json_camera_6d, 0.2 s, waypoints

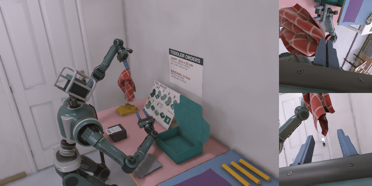R 8 136 1717, -41 -76 50, 90 -24 36, 48. L -90 -186 1728, 34 92 -19, 29 -29 -91, 2. Base. Camera 1055, -8 -91 -41
{"right": {"position": [0.008, 0.136, 1.717], "rotation": [0.156, -0.598, -0.786, 0.900, -0.243, 0.363], "gripper": 0.048}, "left": {"position": [-0.090, -0.186, 1.728], "rotation": [0.896, -0.252, 0.365, 0.289, -0.294, -0.911], "gripper": 0.002}, "base": [0.000, 0.000, 0.000]}

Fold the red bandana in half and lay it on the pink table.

{"right": {"position": [-0.016, 0.127, 1.738], "rotation": [0.174, -0.560, -0.810, 0.900, -0.242, 0.362], "gripper": 0.046}, "left": {"position": [-0.090, -0.186, 1.728], "rotation": [0.896, -0.252, 0.366, 0.290, -0.295, -0.911], "gripper": 0.000}, "base": [0.000, 0.000, 0.000]}
